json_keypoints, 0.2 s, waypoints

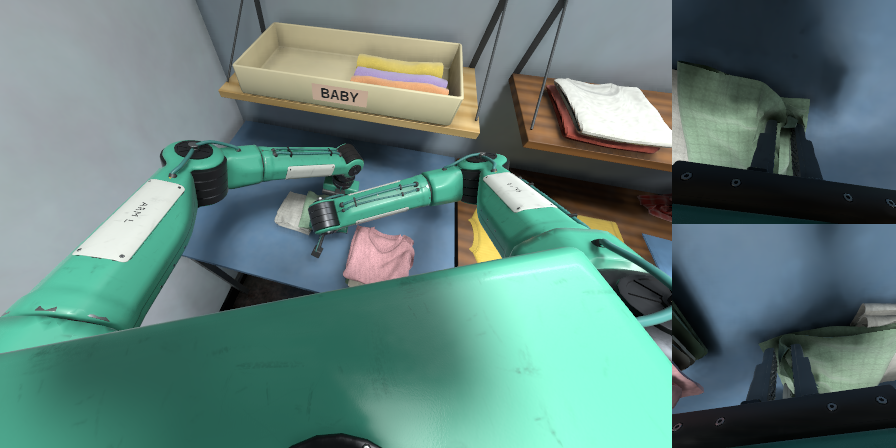R 489 -71 25, 37 -16 -92, 35 94 -2, 16. L 575 -98 22, -1 17 -99, -35 -93 -15, 16. Base. Camera 122 -13 686, 49 -9 -87, -18 -98 0
{"right": {"points": [444.6, -52.6, 134.9, 482.8, -88.2, 25.4, 495.4, -54.2, 24.7]}, "left": {"points": [576.2, -118.1, 140.4, 568.5, -114.8, 19.4, 581.0, -81.4, 24.8]}, "base": [0.0, 0.0, 0.000]}

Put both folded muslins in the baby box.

{"right": {"points": [443.4, -53.5, 134.9, 481.7, -89.1, 25.4, 494.3, -55.1, 24.7]}, "left": {"points": [575.8, -119.4, 140.4, 568.4, -116.2, 19.3, 580.9, -82.8, 24.8]}}
